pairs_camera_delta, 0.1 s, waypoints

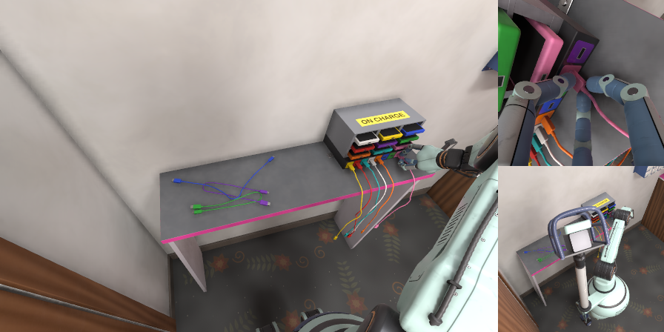R 601 -30 869, -16 -6 99, 18 98 9, 13, tips 0 -16 148, 10 10 146, -9 9 145. Base. Head -15 50. Camera 1524, 0 -64 -77

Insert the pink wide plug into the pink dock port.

position x=-1 y=-1 z=+2 rotation rx=-0.4 ry=+0.1 rz=+0.0 grip=+15 thumb thumb_x=+0 thumb_y=-8 thumb_z=+1 index index_x=+4 index_y=+3 index_z=+1 middle middle_x=-9 middle_y=+4 middle_z=+2 | base forward=+0 left=+1 turn_left=+0.0 | head pan=-0.4 tilt=-0.1
